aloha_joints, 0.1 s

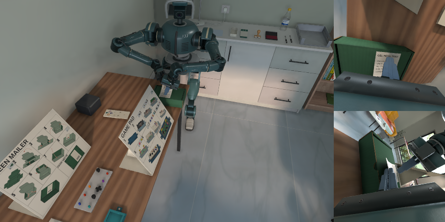R joints 97 34 -124 132 -13 -57 33, 440 8 85, 74 62 -28, 35 1 94, 0. L joints 87 22 -80 79 96 -81 59, 530 23 91, 1 -33 -94, 5 -94 33, 0. Torso joints 265. Base. Camera 1690 354 1048, -71 -20 -68, -26 97 -1
[1.517, 0.387, -1.398, 1.375, 1.669, -1.420, 1.031, 0.00, 1.686, 0.588, -2.157, 2.304, -0.233, -0.992, 0.573, 0.00, 0.265, 0.000, 0.000, 0.000]

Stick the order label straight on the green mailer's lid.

[1.509, 0.386, -1.425, 1.370, 1.668, -1.389, 1.025, 0.01, 1.685, 0.588, -2.158, 2.303, -0.235, -0.993, 0.573, 0.00, 0.265, 0.000, 0.000, 0.000]
